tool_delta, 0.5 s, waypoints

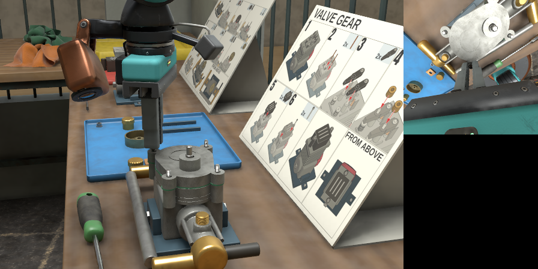R -67 252 674, 0 100 0, -16 0 -99, 9. Camera 373, 0 35 94, 100 0 0

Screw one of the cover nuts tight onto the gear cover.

R501500503500500546491
